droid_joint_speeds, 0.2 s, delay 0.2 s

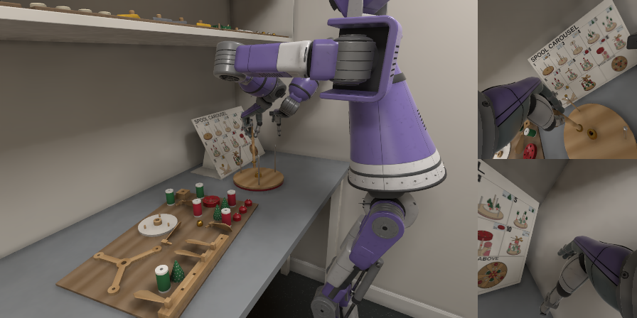R joints -63 132 30 108 25 -79 140, 490 -400 172, 27 -32 -91, 59 -69 42, 96, tips 15 -12 123, 21 106 124, 4 106 125, -13 107 122. L joints 105 9 -109 105 51 -80 107, 440 -69 215, 0 0 -100, -100 -4 0, 3, tips 16 -36 124, 24 -54 125, 6 -54 125, -10 -42 56. Torso joints 520. Base. Camera -135 899 501, 53 -78 -33, -84 -54 -4

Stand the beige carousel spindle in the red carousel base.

[0.00, -0.01, 0.00, 0.00, 0.00, 0.01, 0.00, 0.00, 0.000, 0.000, 0.000, 0.000, 0.000, 0.000, 0.000, 0.000, 0.000, 0.000, 0.000, 0.000, -0.02, -0.04, 0.00, -0.03, -0.01, -0.01, 0.01, 1.00, 0.000, 0.000, 0.000, 0.000, 0.000, 0.000, 0.000, 0.000, 0.000, 0.000, 0.000, 0.000, 0.000, 0.000, 0.000, 0.00]
